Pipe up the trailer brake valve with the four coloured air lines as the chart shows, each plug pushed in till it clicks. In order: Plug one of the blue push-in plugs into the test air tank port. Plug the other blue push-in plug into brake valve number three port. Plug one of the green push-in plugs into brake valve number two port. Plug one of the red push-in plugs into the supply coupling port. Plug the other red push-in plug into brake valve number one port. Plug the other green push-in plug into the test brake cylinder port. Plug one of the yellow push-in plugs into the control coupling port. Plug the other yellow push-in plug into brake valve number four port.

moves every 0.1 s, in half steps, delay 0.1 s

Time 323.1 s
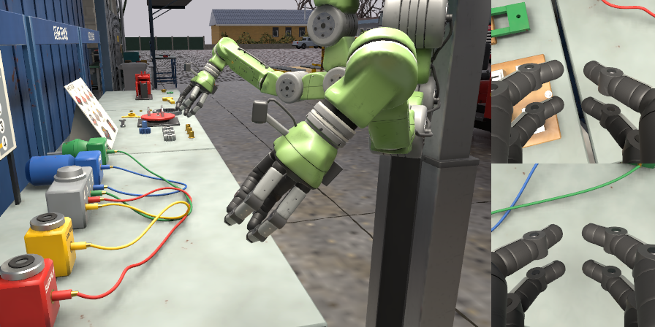C517 R452561611443577471455500589016t518484647i518516647m482516647r482484647e544540583 L503561377436577502504500600016t518516646i518484646m482484647r482516647e574545438

hold
hold
hold
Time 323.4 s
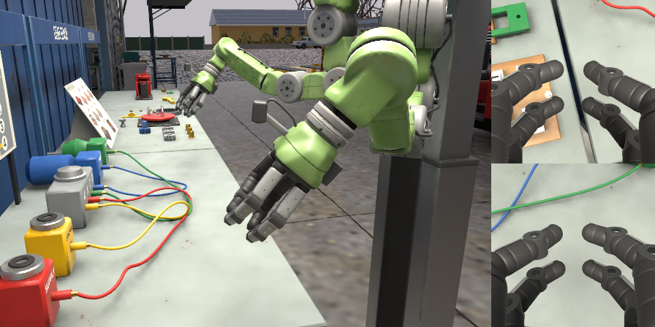C517 R452561611442577471455500589016t518484647i518516647m482516647r482484647e544540583 L503561377436577502504500600016t518516646i518484646m482484647r482516647e574545438

done
